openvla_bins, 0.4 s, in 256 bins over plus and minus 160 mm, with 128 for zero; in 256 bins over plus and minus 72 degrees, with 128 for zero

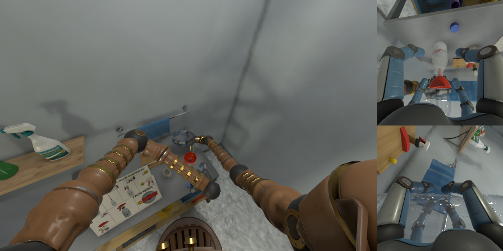R -121 99 1040, -99 -8 7, 4 -89 -46, 32, tips 0 -34 175, 20 -4 173, -4 17 173, -29 1 173. L 51 339 859, -20 14 97, -47 85 -22, 109, tips 0 64 178, 64 0 178, 0 -64 178, -64 0 179. Base. Camera 1038, 0 -68 -74

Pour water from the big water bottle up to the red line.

117 141 142 93 128 135 23 128 128 128 128 128 128 128 128 128 128 128 128 128 128 128 128 128 128 142 128 128 128 128 128 128 128 128 128 128 128 128 128 128 128
